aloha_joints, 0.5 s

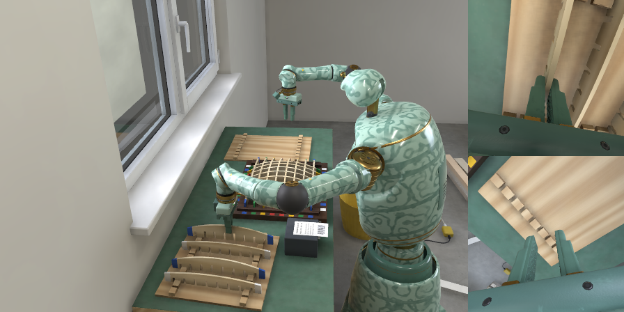R joints 136 50 -114 84 -108 111 -86, 589 -346 181, 0 0 -100, 98 -18 0, 25. L joints 126 68 -115 96 126 -100 69, 533 424 68, -1 1 -100, -20 98 1, 5. Torso joints 165. Base. Camera -97 1543 1001, 42 -79 -45, -90 -44 -6
[2.199, 1.190, -1.999, 1.679, 2.203, -1.740, 1.197, 0.04, 2.378, 0.881, -1.986, 1.461, -1.886, 1.940, -1.500, 0.23, 0.165, 0.000, 0.000, 0.000]

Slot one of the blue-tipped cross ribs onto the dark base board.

[2.386, 1.115, -1.971, 1.700, 2.442, -1.984, 1.408, 0.00, 2.375, 0.880, -1.986, 1.459, -1.886, 1.938, -1.500, 0.23, 0.165, 0.000, 0.000, 0.000]
